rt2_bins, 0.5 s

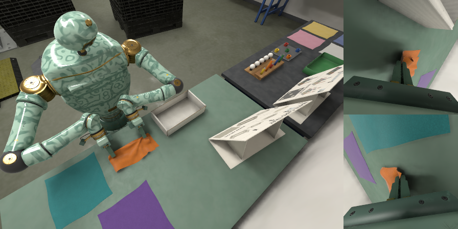R 452 -132 22, 60 0 -80, -80 1 -60, 3. L 458 56 23, 61 0 -79, 79 0 61, 3. Base. Camera 871 -67 818, -45 35 -82, 61 79 0

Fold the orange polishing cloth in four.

0 120 128 127 127 121 128 255 121 128 127 129 121 127 255 128 128 128
